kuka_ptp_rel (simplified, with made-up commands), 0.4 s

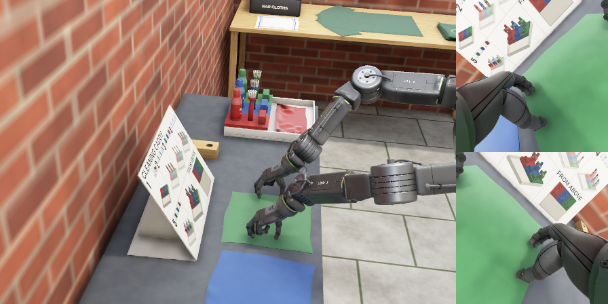R joints 89 18 -122 74 54 -44 83, 641 -86 22, 0 0 -100, 100 0 0, 54, tips 13 6 105, 20 72 105, 5 72 105, -8 34 55, -18 33 50. L joints 90 21 -124 75 54 -41 82, 644 115 21, 0 0 -100, -100 0 0, 53, tips 13 -6 105, 20 -72 105, 6 -72 105, -8 -33 55, -18 -33 50. Torso joints 761. Base. Camera 632 1346 996, 9 -86 -50, -99 -13 4

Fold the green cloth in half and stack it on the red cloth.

R: PTP_REL {A1 -0.15, A2 0.01, A3 0.02, A4 0.00, A5 -0.35, A6 0.10, A7 0.26}
R: GRIP(53.6)
L: PTP_REL {A1 -0.14, A2 -0.04, A3 -0.08, A4 -0.10, A5 -0.14, A6 0.12, A7 0.12}
